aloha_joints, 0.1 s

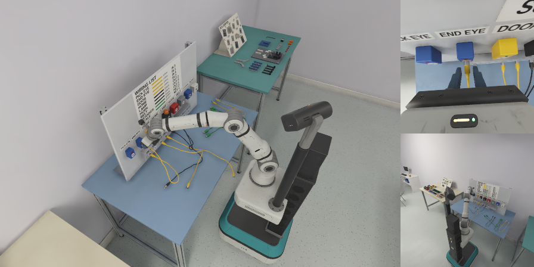R joints -31 30 70 -17 56 37, 687 310 220, 47 0 -88, 0 -100 0, 27. Torso joints 349. Base. Camera -20 948 1254, 34 -60 -72, -87 -49 0
[-0.537, 0.528, 1.220, -0.294, 0.979, 0.650, 0.25, 0.349, 0.000, 0.000, 0.000]

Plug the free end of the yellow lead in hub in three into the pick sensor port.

[-0.558, 0.429, 1.340, -0.273, 0.950, 0.595, 0.25, 0.349, 0.000, 0.000, 0.000]
